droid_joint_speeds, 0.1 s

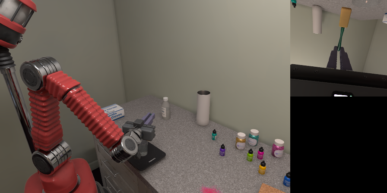R joints 51 6 131 88 90 -134, 472 -120 1135, 76 65 -3, -65 76 4, 10. Camera 100 -861 1578, 40 84 -38, 89 -45 -8

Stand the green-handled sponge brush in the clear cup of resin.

[0.00, 0.02, 0.24, 0.05, 0.34, -0.39, 0.94]
